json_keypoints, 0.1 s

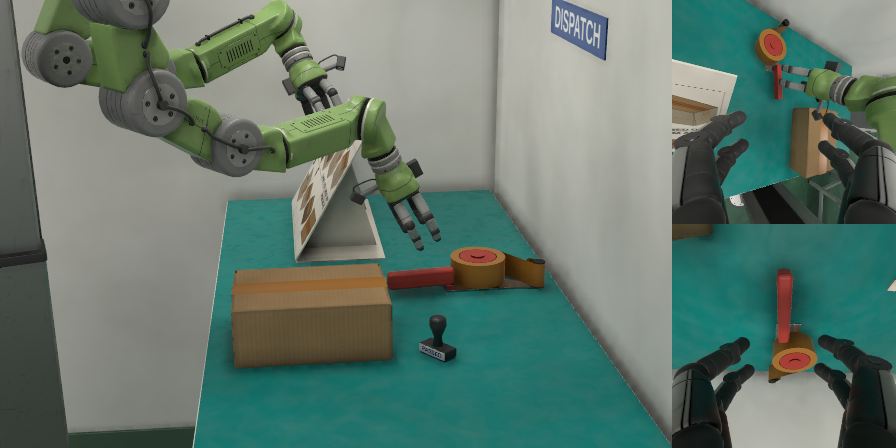R 627 -26 129, 42 -2 -91, 12 99 4, 76, tips 18 -46 146, 18 46 147, -18 44 147, -18 -45 147. L 519 153 299, 25 -57 -78, -19 -82 54, 85, tips 19 51 147, 18 -50 147, -18 -51 147, -18 50 147. Base. Camera -103 -1681 765, 30 90 -32, 94 -33 -2
{"right": {"points": [576.4, -24.0, 237.8, 621.5, -73.7, 127.4, 633.1, 21.2, 130.8], "thumb": [18.1, -45.6, 146.3], "index": [18.4, 46.1, 146.5], "middle": [-18.4, 44.3, 146.5], "ring": [-18.4, -44.6, 146.7]}, "left": {"points": [489.2, 222.4, 392.5, 509.0, 110.3, 327.5, 528.7, 196.4, 270.2], "thumb": [18.6, 50.9, 146.8], "index": [18.4, -50.4, 146.9], "middle": [-18.4, -50.6, 146.7], "ring": [-18.4, 50.5, 146.8]}, "base": [0.0, 0.0, 0.000]}

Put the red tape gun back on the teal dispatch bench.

{"right": {"points": [568.1, -24.1, 265.1, 610.7, -89.9, 154.1, 626.2, 36.7, 158.3], "thumb": [18.1, -62.6, 146.3], "index": [18.4, 65.1, 146.5], "middle": [-18.4, 63.3, 146.5], "ring": [-18.4, -62.6, 146.7]}, "left": {"points": [489.5, 222.3, 392.5, 509.2, 110.0, 327.6, 529.0, 196.7, 270.0], "thumb": [18.5, 51.2, 146.7], "index": [18.4, -50.8, 146.9], "middle": [-18.4, -51.0, 146.7], "ring": [-18.4, 50.8, 146.7]}}
